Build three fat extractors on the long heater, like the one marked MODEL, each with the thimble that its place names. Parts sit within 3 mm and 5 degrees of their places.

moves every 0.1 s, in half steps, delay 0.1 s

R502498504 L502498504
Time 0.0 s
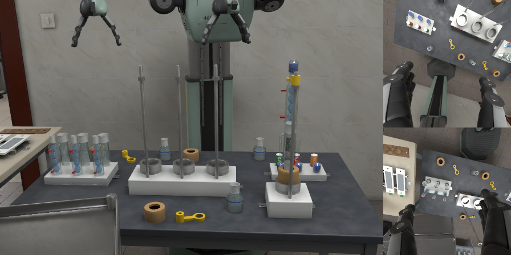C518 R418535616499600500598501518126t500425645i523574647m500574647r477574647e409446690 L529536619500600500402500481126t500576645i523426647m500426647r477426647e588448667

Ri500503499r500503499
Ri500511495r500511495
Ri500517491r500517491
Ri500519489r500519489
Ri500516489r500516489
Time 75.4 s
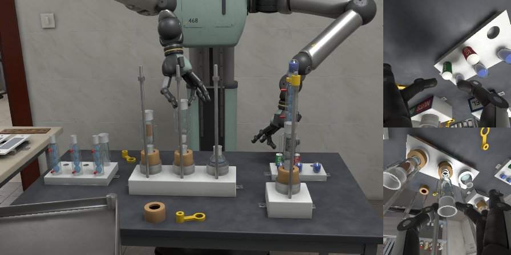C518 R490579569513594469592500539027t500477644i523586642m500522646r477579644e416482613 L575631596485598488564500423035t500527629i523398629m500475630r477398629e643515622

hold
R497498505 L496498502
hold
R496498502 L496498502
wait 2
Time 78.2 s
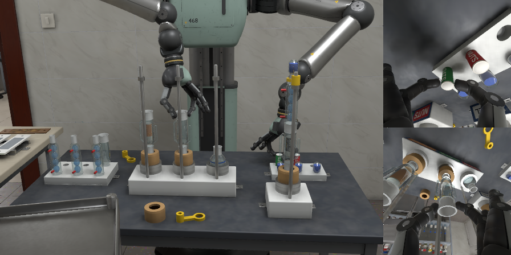C518 R489587569512594469594500535031t500475644i523586642m500524646r477579644e417487611 L574638595486598488564500423023t500522628i523399630m500481629r477398629e641519620

Rt500498500m500502500 L499496502t500499499i500499499m500503499r500500501
R499488502t500493500i500506496m500506501r500508496 L499488502t500492495i500502502m500514492r500505504
R498476503t500492500i500509494m500508501r500516491 L499478502t500487492i500506505m500521486r500507506
R495458504t500494500i500509493m500505500r500516490 L496460502i500506505m500519488r500508506
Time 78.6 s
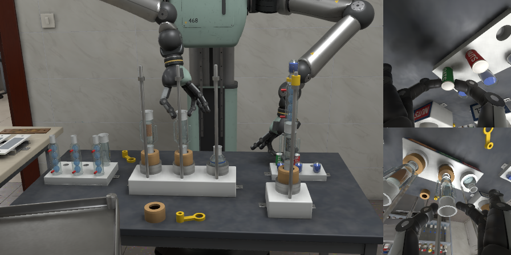C518 R489587569512594469594500535036t500473644i523587641m500526646r477580644e417487611 L574637595485598488564500423017t500520628i523399630m500485629r477399631e641518620

R487448505t500502500i500512490m500498500r500517488 L493444500t500486494i500506505m500520489r500505504
R466452508500498500500m500495500e470474526 L477430499t500487495i500506505m500519490r500504502
R440466510500492500500e447480542 L459422496t500488495i500507505m500518490r500502501
R412480512500486500500t500504500m500496500e423494559 L442418492t500490495i500507504m500517490e468464459
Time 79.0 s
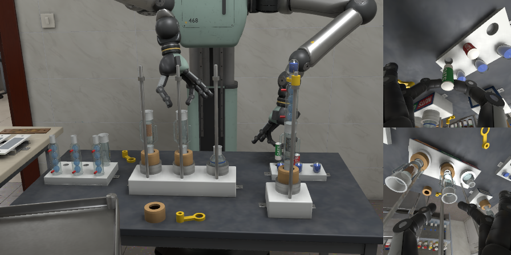C518 R486577570512594469594500535041t500470645i523600631m500528646r477601631e413481615 L572626595485598488564500423016t500519628i523406636m500485630r477410639e643514621

R394490513500478500500i500501500m500495499e412508573 L432420490t500492496i500507504m500515492r500506503e456462448
R388498515500472500500t500511497i500497503m500483495r500497502e409516583 L426422488t500493497i500507504m500513494e446462444
R388502515500468500500t500501500i500501500m500499500r500499500e419520587 L426426488t500494497i500507504m500512494r500506503
R389504517500464500500t500505499i500499501m500494499r500499500e432522585 L427424486t500495498i500507504m500511495r500506503
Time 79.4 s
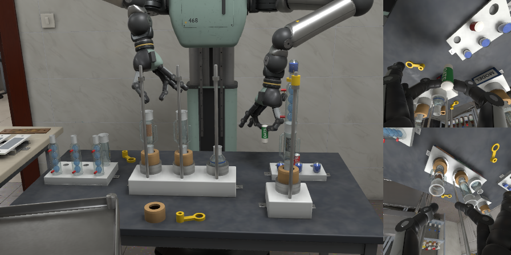C518 R465575572516594471587500549028t500475644i523602630m500520645r477602630e395482631 L558609592485598488564500423016t500518628i523414641m500485630r477415642e635506612

R389506517500464500500t500497502i500501499m500508503r500502498 L426424488500502500500m500510495r500506503
R389510517500466500500i500501499r500501499 L426426488i500503501
R391514518499466502500t500497501r500501500 L427428486t500495498m500509496
R392516516499464502500 L426428484i500501500
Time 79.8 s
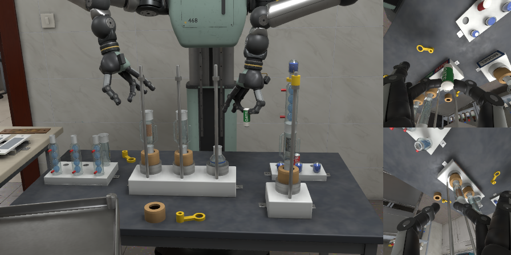C518 R441577576524594477571499570028t500476645i523601631m500522646r477602629e381487650 L542593589485598488563500423016t500519628i523421645m500485630r477421645e621497601

R394518517500464500500m500501500 L425432483t500496498i500501500e427452472
R394522517500466500500 L421434480
R396524518499466502500 L421436477
R396526518499466502500e497518505 L419440474e421450487
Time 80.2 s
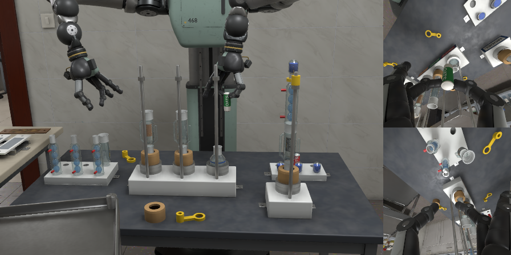C518 R417581579530594484551499586032t500474645i523601631m500524647r477602629e376492660 L525578584485598488563500423017t500519628i523423645m500485630r477422645e606487595

R396526518501466503500e500520493 L419448469e417444494
R397530519501470503500r500500499e504514483 L422460466e419462495
R405532518499476502500 L426472466e424484494
R419536515500486500500r500501499 L433480467e431494494
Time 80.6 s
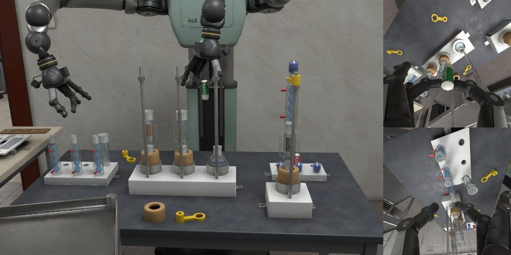C518 R394588583532594492528499596032t500474645i523601631m500524647r477602630e375496661 L507567577485598488563500423017t500519628i523423645m500485630r477422645e588477593

R436540512500492500500e507520476 L444490469e437500496
R462542510r500503498 L455502474
R483540508r500503497 L463512480
R496528502r500502498 L478516490
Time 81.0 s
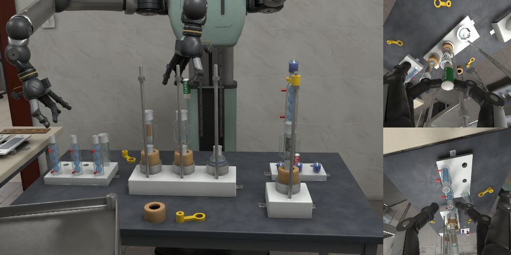C518 R379597586534594494520499598032t500474645i523601631m500524647r477601631e376499657 L494565570485598488563500423017t500519628i523423645m500485630r477422645e575476592

R502516501 L492520497
R503506502 L502518501
R503500502 L503514502
hold
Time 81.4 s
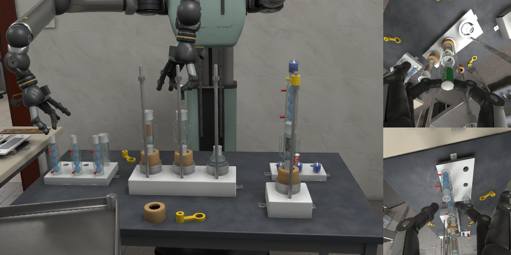C518 R378602586533594494520499598032t500474645i523601631m500524647r477602629e377501656 L491569568485598488563500423017t500519628i523423645m500485630r477422645e571479592

L501502503
R502498501 L501500503
L503500502
hold
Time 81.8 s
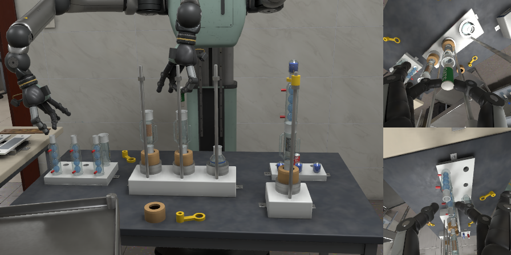C518 R378602586533594494521499598032t500474645i523601631m500524647r477603629e377501656 L490571568485598488563500423017t500519628i523423645m500485630r477422645e571480591

hold
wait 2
R505498503 L503498502
R506496502 L505498503
hold
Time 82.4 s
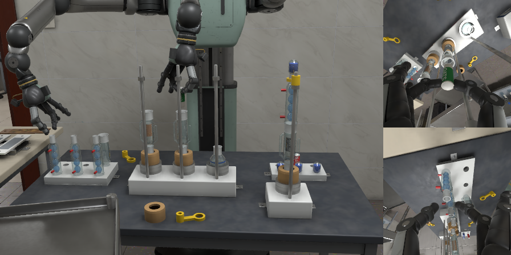C518 R378602586533594494520499598032t500474645i523601631m500524647r477603629e377501656 L491571568485598488563500423017t500519628i523423645m500485630r477422645e571480591

R503496502
hold
hold
R503512502 L502502501503500502500
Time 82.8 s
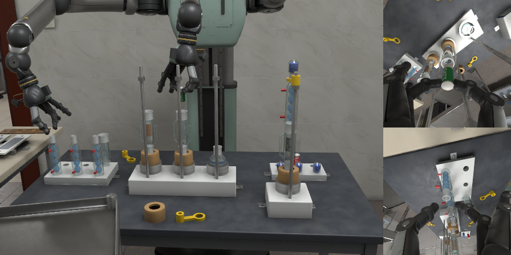C518 R379602586533594494520499598032t500474645i523601631m500524647r477603629e377501656 L491571568485598488563500423017t500519628i523423645m500485630r477422645e572480591

R503526502t500502500m500498500 L502508501505500503500
R503532502t500505500m500494500 L502518501
R502528501t500508500m500491500 L501524503
R502518504t500511500m500495500 L502530504
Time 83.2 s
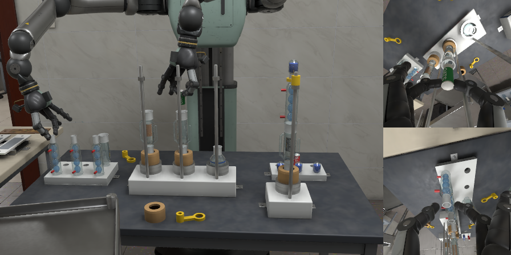C518 R379608586533594494520499598026t500477645i523601631m500521647r477603629e377503655 L491574568484598490563503423017t500519628i523423645m500485630r477422645e572482591

R502508504t500505500m500494500 L502536504
Rt500505500m500495500 L504540505
Rt500504498i500501499m500490496r500499501 L503536502
R502500501t500515493i500499501m500476488r500495504 L503526502
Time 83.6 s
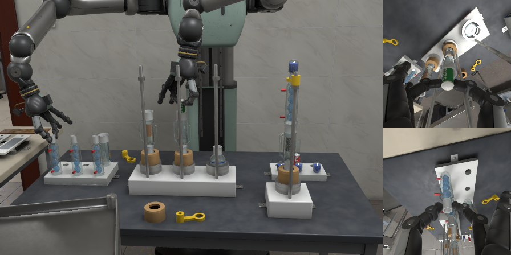C518 R379610586533594494520499598016t500483645i523601631m500516647r477603629e377504654 L491582569484598490563502423017t500519628i523423645m500485630r477422645e571486590

Rt500523488i500495504m500466480r500494505 L502510501499500502500
Rt500522489i500493506m500469482r500494505
Rt500523489i500493505m500467481r500494505
R503496502t500523489i500494505m500465480r500494505
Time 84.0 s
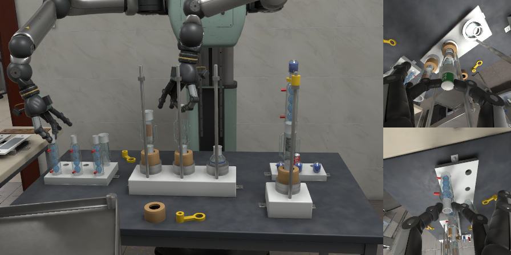C518 R379610586533594494520499598012t500484644i523595635m500514646r477597634e377504654 L491585569483598490563503423017t500519628i523423645m500485630r477422645e571489589

Rt500524488i500494504m500465479r500493505
Ri500493504r500494504
L503498502
Ri500495503r500496502 L505498503
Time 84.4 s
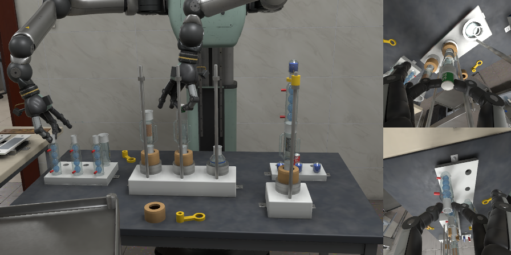C518 R379610586533594494520499598012t500485644i523587641m500514646r477589640e377504654 L491585569483598490563503423017t500519628i523423645m500485630r477422645e571489589

Ri500495503m500465480r500496502
Ri500495502r500496502 Lt500497499m500507497
Rt500523489i500497501r500495502 Lt500499500m500502499
Ri500498501r500495502 Lt500501500m500499500
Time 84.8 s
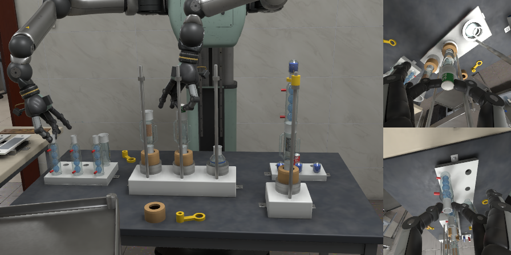C518 R379610586533594494520499598012t500485644i523581644m500514646r477584642e377504654 L491585569483598490563503423017t500519629i523423645m500485630r477422645e572489589

Ri500497501r500495502
hold
Lt500501500m500499500
Lt500503500i500498499m500497500r500498499
